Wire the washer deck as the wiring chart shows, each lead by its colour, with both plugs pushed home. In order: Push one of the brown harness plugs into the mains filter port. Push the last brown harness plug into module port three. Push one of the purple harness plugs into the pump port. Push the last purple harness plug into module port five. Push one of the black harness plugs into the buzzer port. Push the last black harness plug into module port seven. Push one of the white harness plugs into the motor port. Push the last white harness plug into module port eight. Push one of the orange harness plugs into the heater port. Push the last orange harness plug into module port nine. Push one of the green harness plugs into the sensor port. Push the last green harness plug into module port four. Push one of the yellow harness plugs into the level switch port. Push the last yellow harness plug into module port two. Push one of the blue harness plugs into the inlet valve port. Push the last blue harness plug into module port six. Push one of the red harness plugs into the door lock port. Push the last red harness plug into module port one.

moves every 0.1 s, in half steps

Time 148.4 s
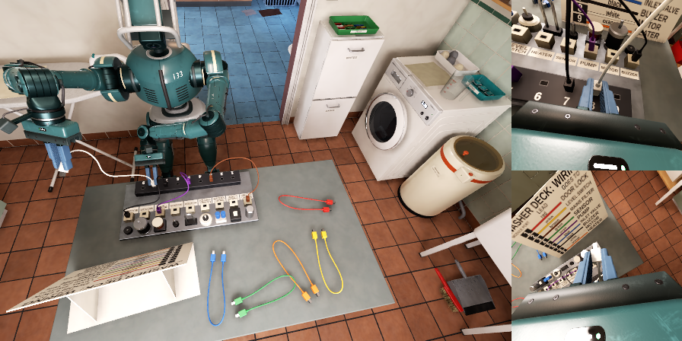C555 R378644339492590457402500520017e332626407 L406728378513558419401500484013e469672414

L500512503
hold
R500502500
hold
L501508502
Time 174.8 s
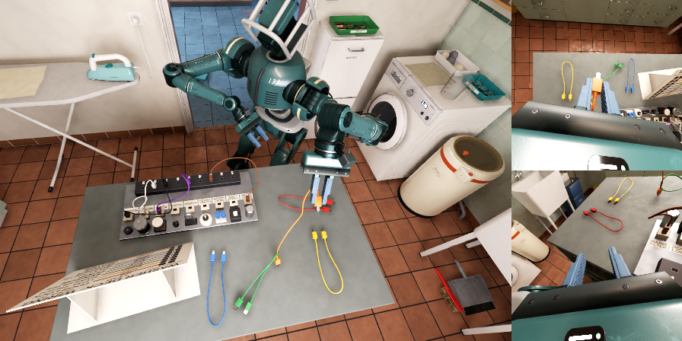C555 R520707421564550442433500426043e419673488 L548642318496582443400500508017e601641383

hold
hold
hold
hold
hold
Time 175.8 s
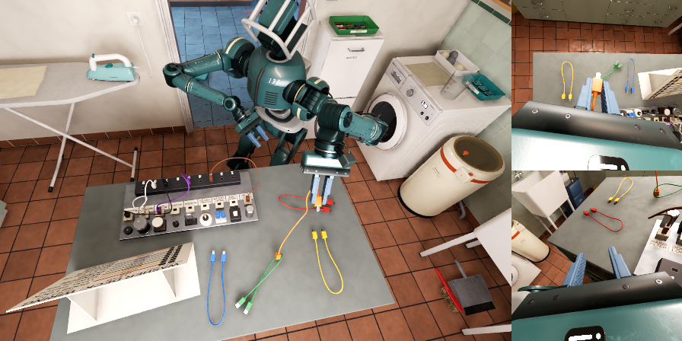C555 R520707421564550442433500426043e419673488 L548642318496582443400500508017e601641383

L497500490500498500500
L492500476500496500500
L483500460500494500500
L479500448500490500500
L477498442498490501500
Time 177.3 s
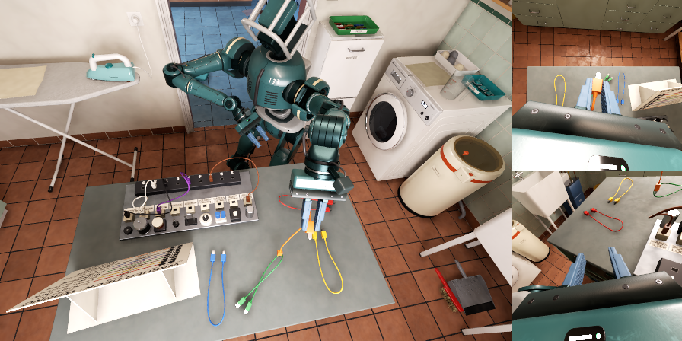C555 R520707421564550442433500426043e419673488 L537631296496582443400500507017e566629383

hold
L500500500
hold
hold
hold
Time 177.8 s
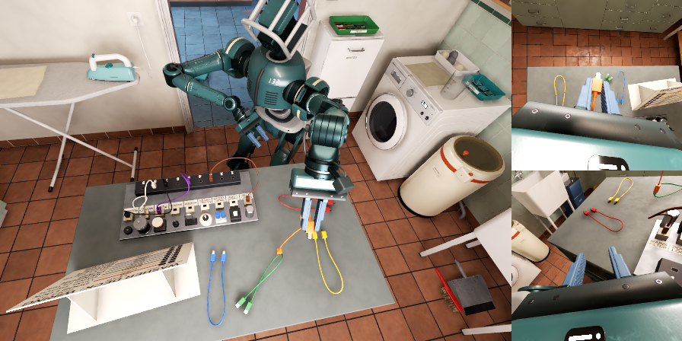C555 R520707421564550442433500426043e419673488 L536631296495582443400500508017e565629384

hold
hold
R500498500 L500486510500502500500
R501498502498500501500 L497468522500504500500
R504494502 L492446540500512500500
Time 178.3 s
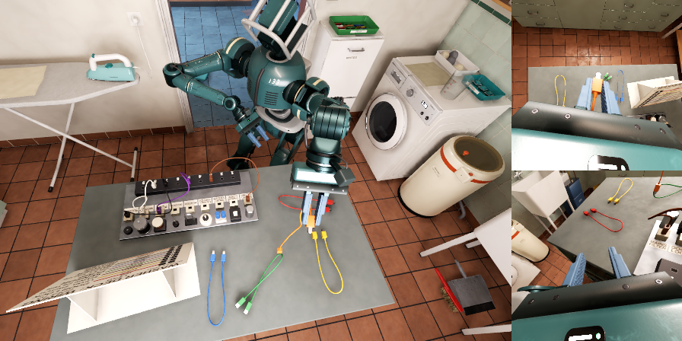C555 R521706421564550442433500426043e419673488 L536628298495582443400500509017e565627385

R504492502496498501500 L486430552500520500500
R506488501494498502500 L480424564500530500500
R506486501492498503500 L473428574500540500500
R507484500494496505500e504484495 L469434590500548500500
R507482500495496504500e502476493 L468442605501556502500
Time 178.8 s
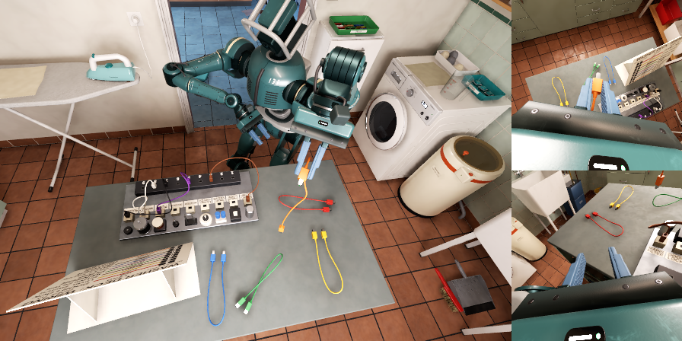C555 R522703421564548441435494424043e420672487 L530609316478582447408501539017e569619390

R508482497497496502500e502474493 L467452624501564502500e558492507
R508484494500494500500 L466460639503570500500e558498502
R505492489504492499500 L470470648502574499500e553502501
R501502484506492498500 L475482652503576500500e547506503
R500510480509494498500 L482494655503576500500e548508505
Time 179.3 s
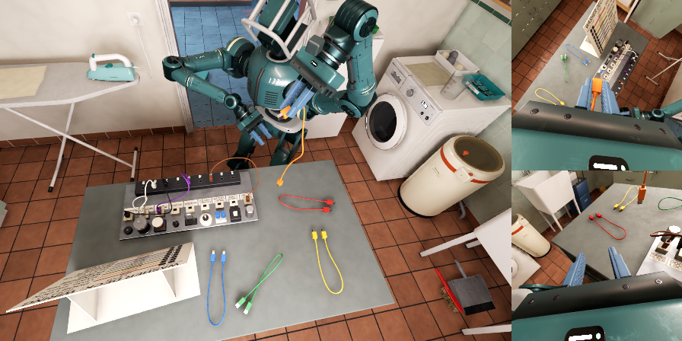C555 R523701419568550446440496420043e421663485 L522599358448582474456501590017e584618392

R501520477510494497500 L488506653503578500500e542512499
R498532474510494497500 L496518644503578500500
R499542471508494497500 L503528632503574500500
R499550471e518504474 L510540615503570500500
R498554474e510532480 L514548601502566499500
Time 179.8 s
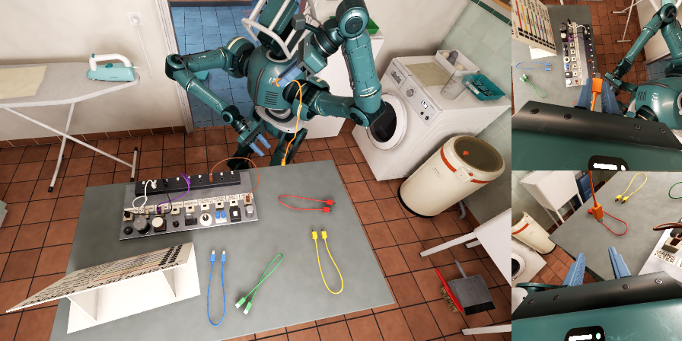C555 R523711412571552453444502417043e426657479 L523606393444582512522501598017e593625389

R499554478499498498500e505556484 L517558584502560499500
R500552480497498500500e505556486 L518566569502554499500
R501544484496500501500 L518572551503544500500
R502538489497500500500 L516578535503534500500
R500522490497500500500 L511578522502522499500
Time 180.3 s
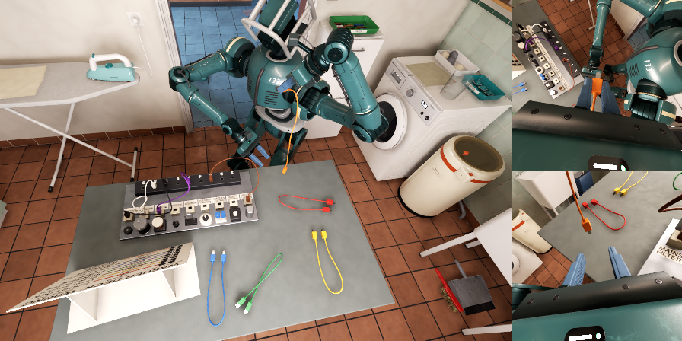C555 R524723407572550452444501417043e428669476 L528625408453582533559501581017e600638384

R501514494 L507578510502514499500
R500506497 L504572502
R499502498 L503566500
L500550500
L500534500
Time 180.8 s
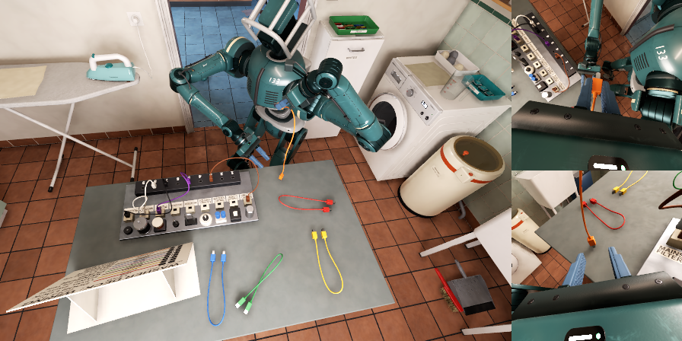C555 R524724407572550452444500417043e428670475 L529641409455582536562500578017e608649383

L500516500
hold
hold
hold
hold
L489492491500486497500e495486504
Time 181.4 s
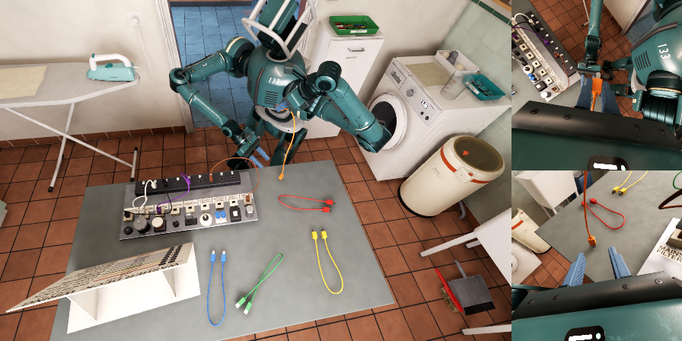C555 R524724407572550452444500417043e428670475 L529643409455582536562500578017e609650383

L475482483501470494500
L461472477501450492500
L450470472502436489500
L452474471501428487500
L461484474499424488500
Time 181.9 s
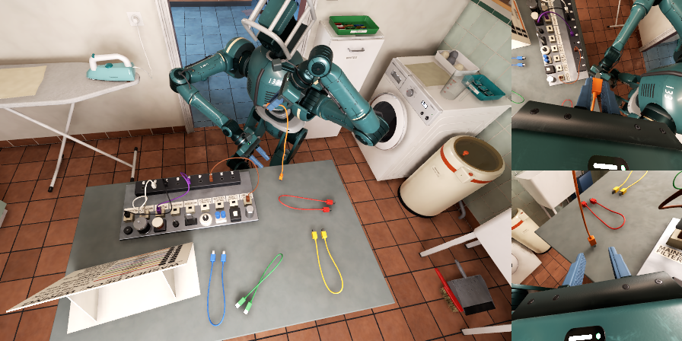C555 R524724407572550452444500417043e428670475 L520637403451585517526496596017e601640384

L478492474498424491500e486458515
L496502471498424494500e500466517
L516508464497424500500
L535514460495424504500
L555520453492426506500
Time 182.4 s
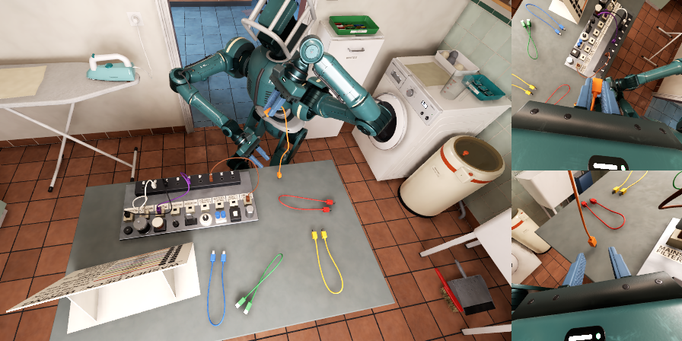C555 R523724407572550452444500417043e428670475 L519638393457587477450498587017e602633387

L568522450489430508500
L564518458489444508500
L548514470491462504500
L525508484496480501500
hold
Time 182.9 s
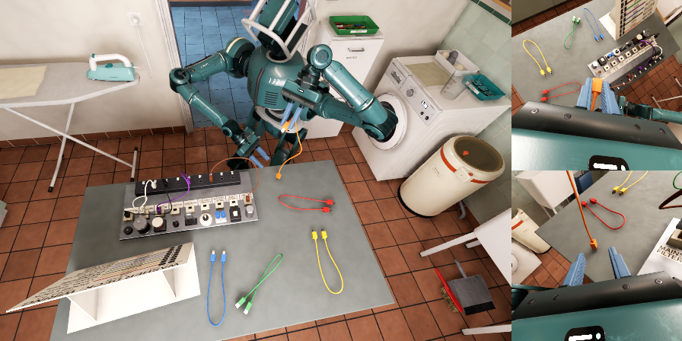C555 R524724407572550452444500417043e428670475 L533642384467582453418500557017e610639389

hold
hold
hold
hold
R513508498
R528518494497502500500
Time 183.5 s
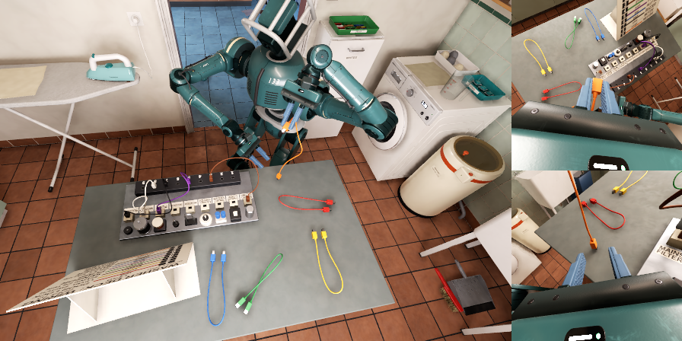C555 R524725406572550452444500417043e429672475 L533642384468582453418500557017e610639389

R545528487496504498500
R551532482496506498500
R547530480497506500500
R539526479
R530524480
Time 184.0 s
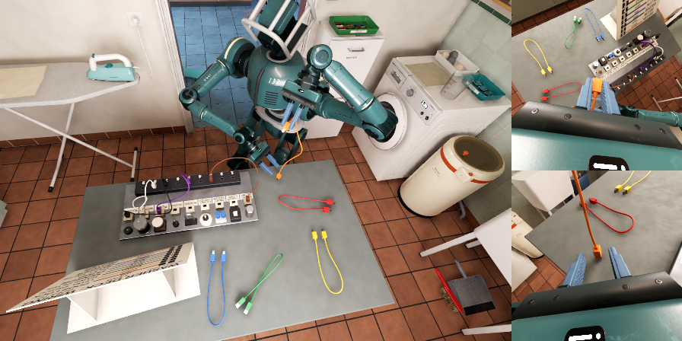C555 R536733402570548448441498419043e437694472 L533642384468582453418500557017e610639389

R526520481e527514483
R519516486e521506485
R513510491
R506506495
R502502499
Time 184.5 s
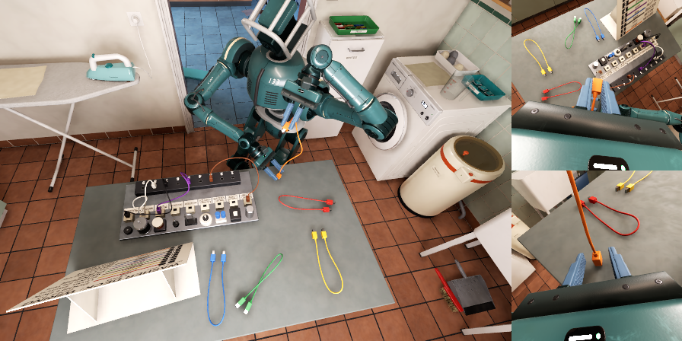C555 R541736398570548448441498419043e442696468 L533642384468582453418500557017e610639389

hold
hold
R500500500500500500460
R500500500500500500460
R500500500500500500460
R500500500500500500467
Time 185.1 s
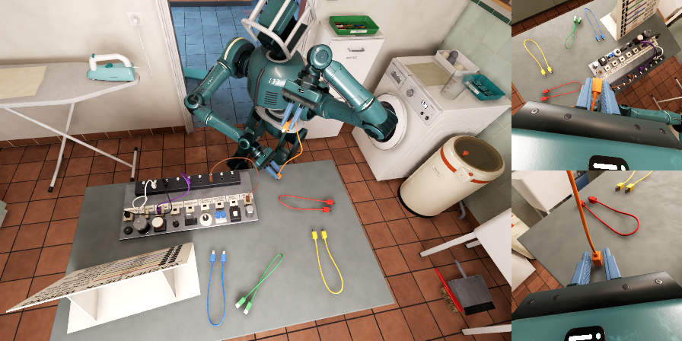C555 R541737398570548448441498419019e442696469 L533642384468582453418500557017e610639389

hold
hold
hold
hold
hold
hold
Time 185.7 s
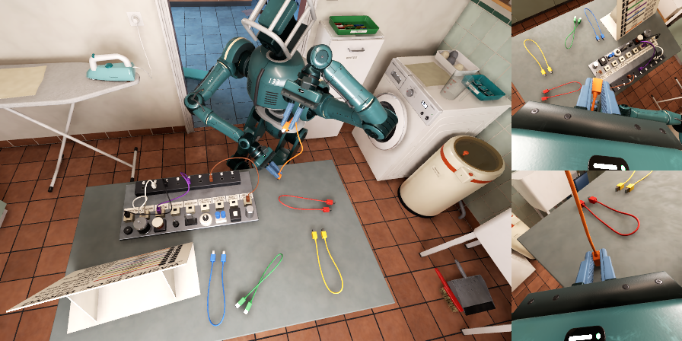C555 R541736398570548448441498419013e442696469 L533642384468582453418500557017e610639389

R500486500 L498486501497508502500
R500466500 L495470504495518504500e506496505
R500442500 L492448509493532508500e506492508
R500424500 L487430512490542510500
R498416501 L485422513490548510500
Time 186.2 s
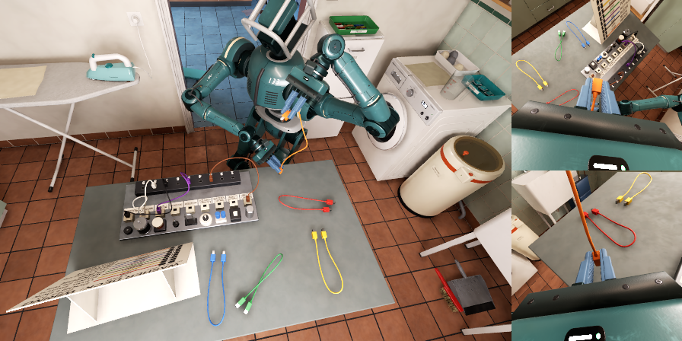C555 R541723398570548448441498419013e440690467 L531629386451577459435500576017e611637390

R500420500e489440491 L485424513491546511500
R500436500 L490442510493536510500
R500456500 L495460506496524508500
R500478500 L495480504498512504500
hold
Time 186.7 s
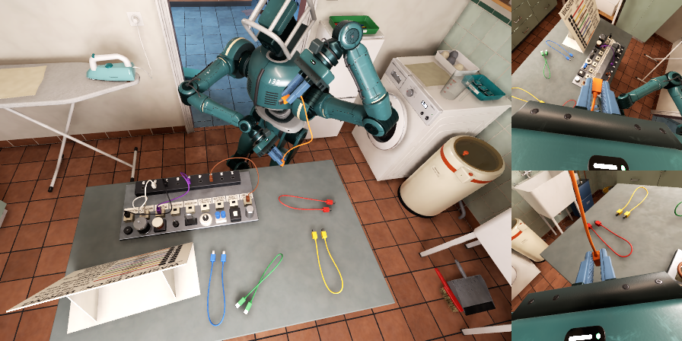C555 R541710399570548448441498419013e438679466 L529618388438572469456500590017e609636390

L500500500
hold
hold
R500500500
B500499501
B501495504
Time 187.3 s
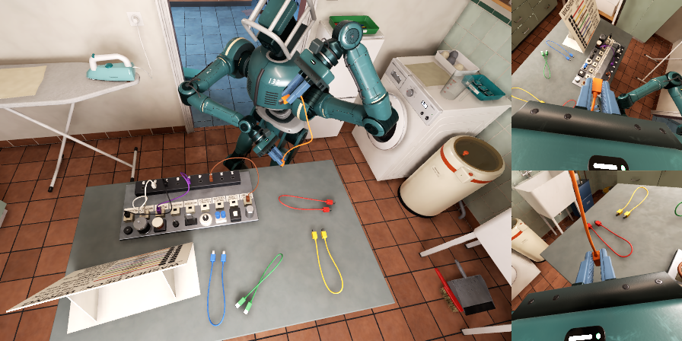C555 R541710399571548448441498419013e438679466 L529618388438572469456500590017e609636390

B502490510
B503484515
B504479520
L498500501 B505474524
B505470528
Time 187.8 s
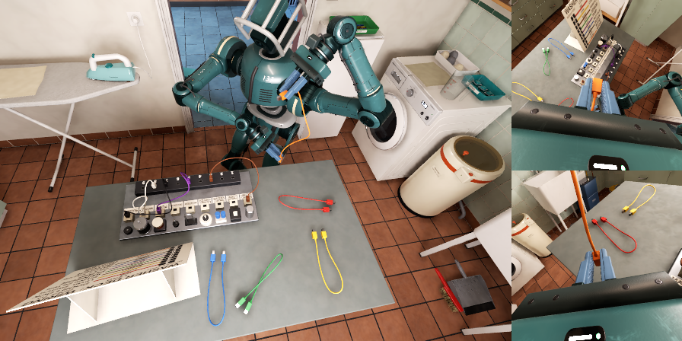C555 R539710405574548453447498415013e432679465 L527618393440572465449500586017e607636399

B506467530
B507466532
B507465533
B507464534
B507464534
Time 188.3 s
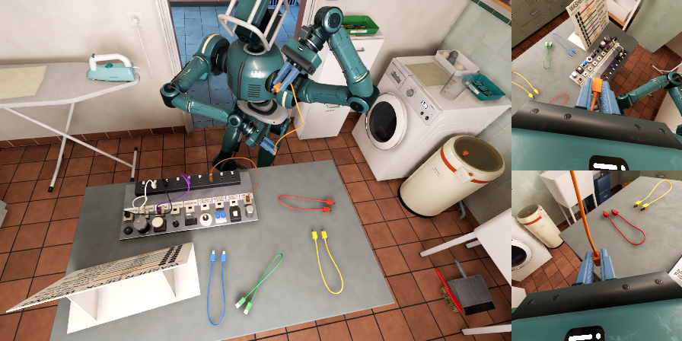C555 R533710415579548462458498409013e421679461 L523618402445572458439500579017e602636418

B507466532
B506468530
B506471527
B505475524
B504480519
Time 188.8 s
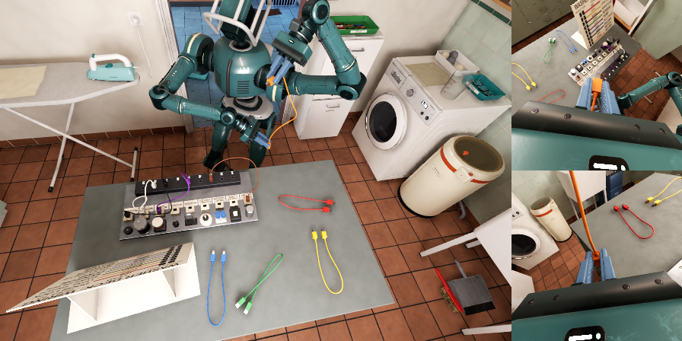C555 R527710423583548471468498405013e410679457 L518618409450572452431500573017e596636433

B502485514
B502490510
B501495505
hold
hold
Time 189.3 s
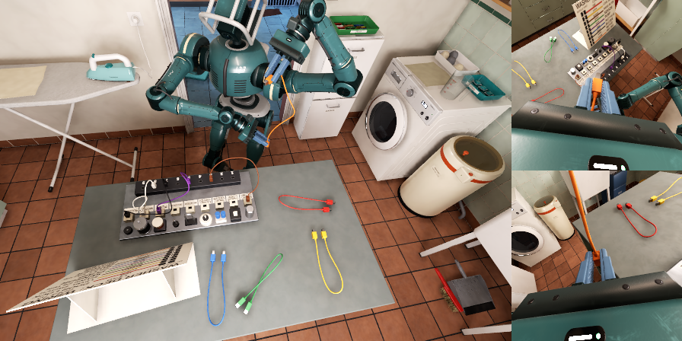C555 R526710424583548473470498405013e407679456 L518618410451572451429500571017e593636438

hold
hold
R479494491502504499500 L492506499503494498500
R453488480503510498500 L484512495508486497500
R421482466505518496500 L470520492512478496500
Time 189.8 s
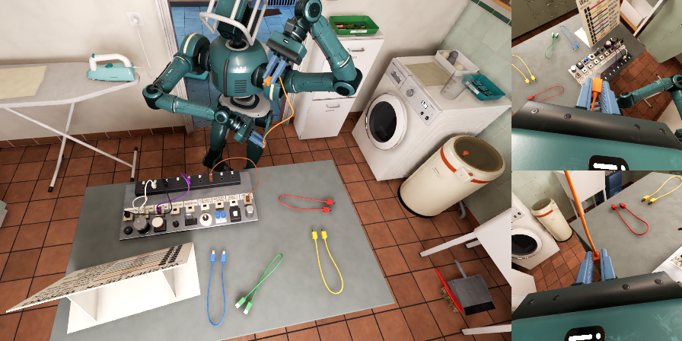C555 R519709422582548469465500406013e403679457 L515620410455574450425499566017e592635437

R398478456505524496500 L463526490515472494500
R386478450505526496500e421486545 L459530488517468493500
R383478449502528496500e427484549 L456532488518466494500
R382482447502528499500e435484550 L455534486519464496500
R381488446501528502500e442488550 L455536486518464497500
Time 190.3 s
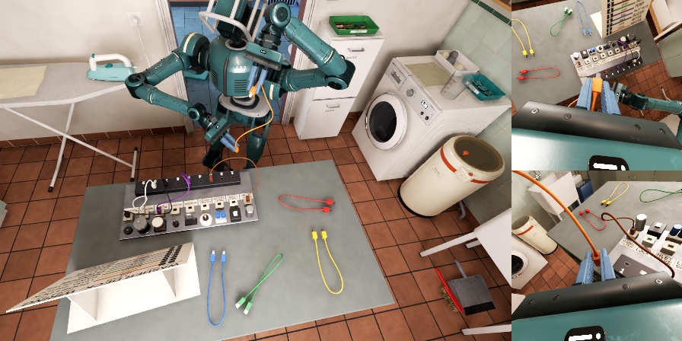C555 R488703408573547451443504418013e383676470 L504628406475584453408494539017e581626433

R381492446498530504500e447484549 L455538483518464497500
R379494447499530506500e454490549 L455538483519462499500
R378494445499530506500e461492546 L454538484519460499500
R377502447499532508500e466492542 L452542485517458500500
R377506447499532508500e473492534 L453546483517456500500
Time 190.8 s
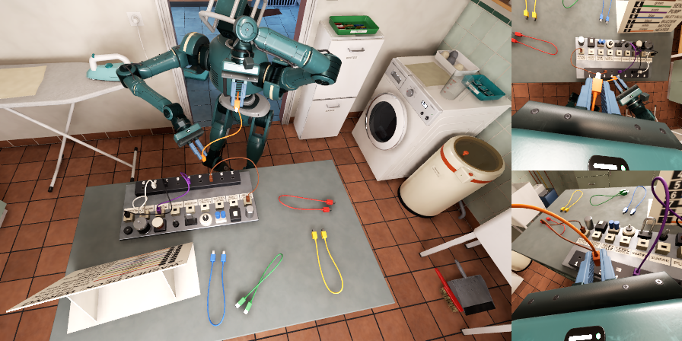C555 R455702394554549432422499438013e372673482 L491639402493592462400492501017e566619429

R378502448500530507500 L453544483518456501500e436492487
R376502452499530506500 L452546485518452501500
R375502455498532504500 L453546487518450501500
R372506457501532502500 L453550490520448503500
R372502457500530500500 L453550490520446503500
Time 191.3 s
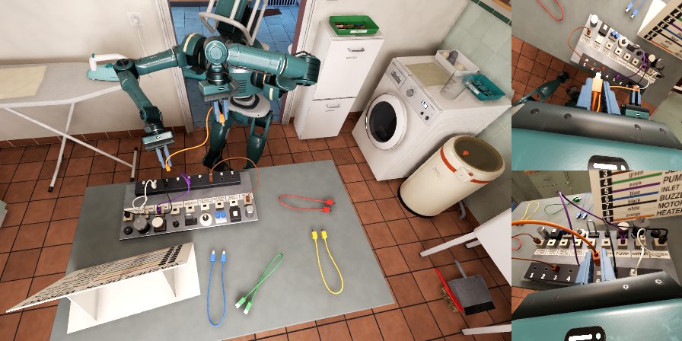C555 R421703382531551420407497462013e366672490 L478652398506598479411495454017e548618425

R374500461498530497500 L453550490519442506500
R378504465498530494500e492500516 L452552493518442507500
R396518472499526496500 L461558494513452508500
R423534480498518497500 L469568495510464507500
R459562488499510498500 L483578497506480505500
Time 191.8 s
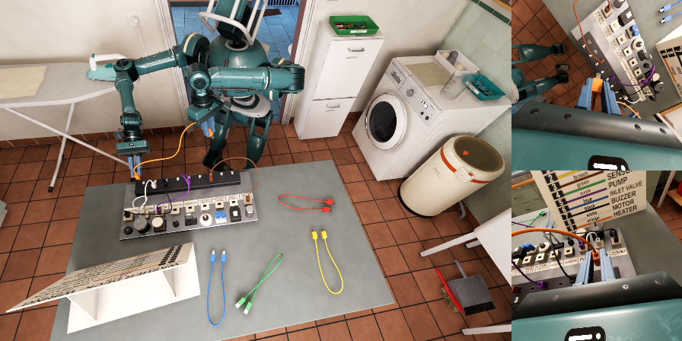C555 R394708374515548414401500483013e365674493 L468668397506600495439500421017e537623420

R486576495 L494584499
R500568500 L500568500
R501546502 L502546499500500500500
R500524500 L500522500
L501508502
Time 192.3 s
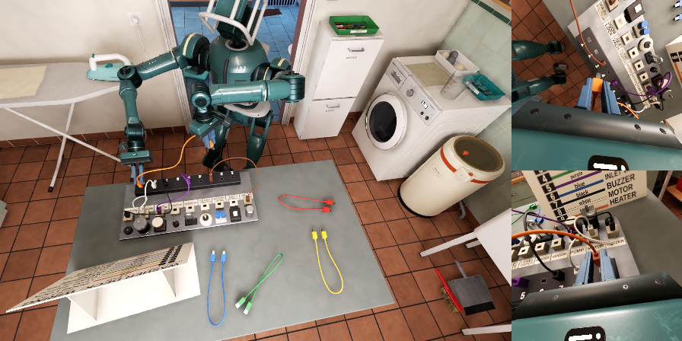C555 R393721374514548414401500484013e366682493 L468682397506600495440500420017e538629416

hold
hold
hold
hold
R498514504
R496526508
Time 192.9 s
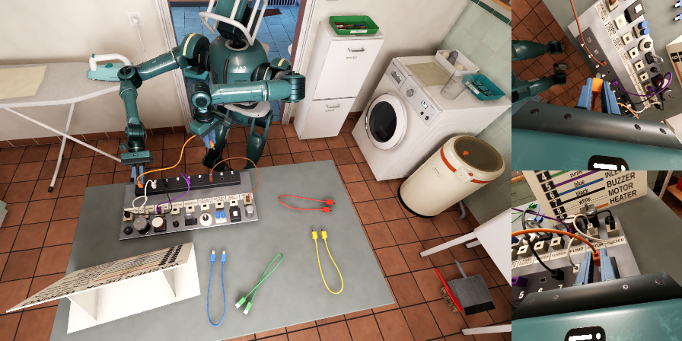C555 R393723375514549414401500484013e366683493 L468682397506600495440500420017e538629416

R496526505
R498518501
R501516502e500498497
R500518500e500500497 Le498494504
R500516500e502504499
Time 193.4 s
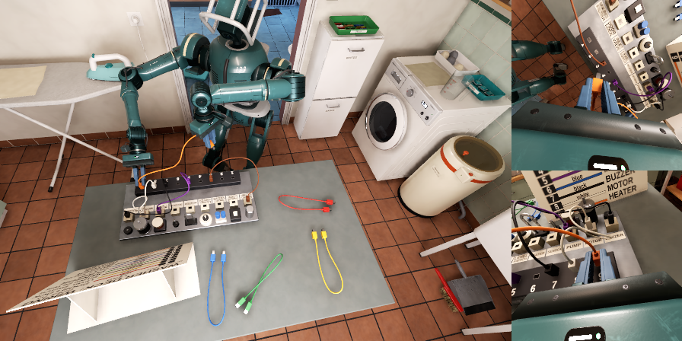C555 R393727375514548413401500484013e366684494 L468682397506600495440500420017e538629417

Re502504499
L499500498
L499500498
R500512500
R500518500
R500524500
R501530502
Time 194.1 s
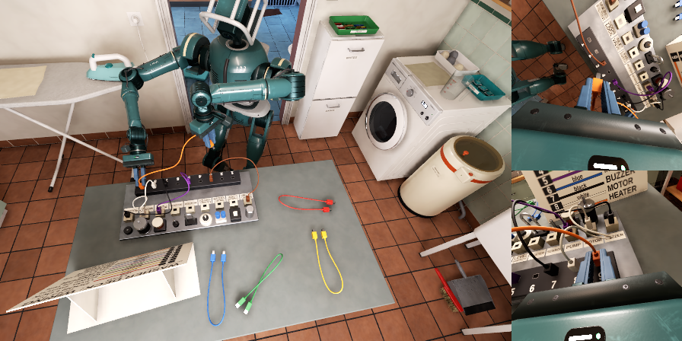C555 R393727375514547413401500484013e366685494 L468681397506600495440500420017e538628417

R501536502504500499500
hold
R501528502
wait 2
R500532500
R500534500
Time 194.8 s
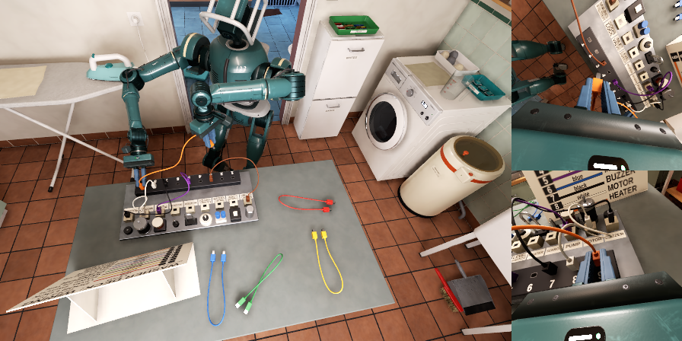C555 R393728375515546412401500483013e367687494 L468681397506600495440500420017e538628417

hold
hold
R500534500511500502500
R500534500514500502500
R500534500516500501500
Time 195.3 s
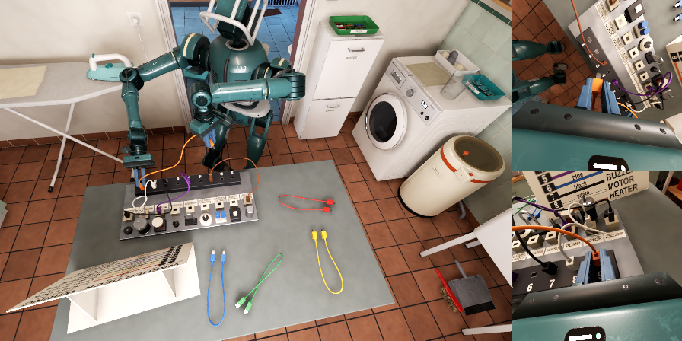C555 R393728375515548413401499483013e367686493 L468681397506600495440500420017e538628417

R500534500516500501500
R500534500507502500500
R500534500497502500500
R500532500493500498500
R500532500495500496500
